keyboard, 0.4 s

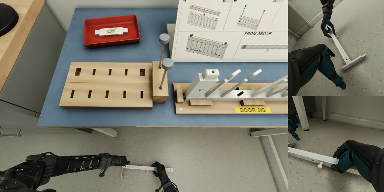R 75 1108 -137, -43 90 4, 4 -2 100, 18, tips 15 29 125, 24 62 125, 6 62 126, -10 44 56. L -170 1079 -88, -7 100 0, -100 -7 4, 70, tips 15 12 123, 15 -104 124, 6 -43 74, -10 -40 66. Base. Head 16 67. Camera 1158, 0 92 39, 100 0 0

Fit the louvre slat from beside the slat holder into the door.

R> x15 L> f4 l2 x24 thumb 0 -20 1 index 0 16 2
